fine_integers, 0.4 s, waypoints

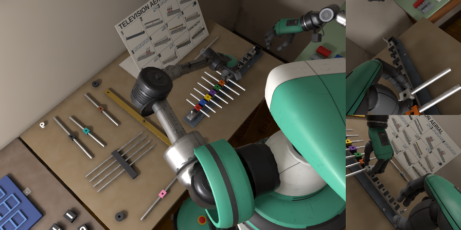R 505 -270 987, 5 7 -100, 62 78 8, 24, tips 15 28 124, 24 67 125, 6 66 125, -10 40 66, -21 39 60. L 508 -90 866, 0 -3 -100, -48 88 -3, 14, tips 15 -32 124, 24 -61 126, 7 -61 126, -10 -43 56, -22 -42 51. Base. Camera -100 360 1835, 46 -16 -87, -33 -95 0
50524,-27036,98710,10288,29419,1229,2383,1509,2765,12439,2354,6664,12548,646,6632,12498,-988,4000,6577,-2107,3883,5979,50830,-9016,86627,7722,-30324,511,1445,1467,-3153,12446,2416,-6096,12601,679,-6101,12601,-993,-4301,5592,-2206,-4169,5075,0,0,0

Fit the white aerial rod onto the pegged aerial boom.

50571,-27037,98687,10289,29425,1228,2337,1514,2863,12417,2353,6671,12546,642,6574,12522,-994,4010,6573,-2077,3872,5985,50750,-9001,86923,7721,-30320,504,2243,1462,-2662,12420,2417,-6601,12548,677,-6627,12543,-998,-4212,5740,-2190,-4119,5221,-1,12,5
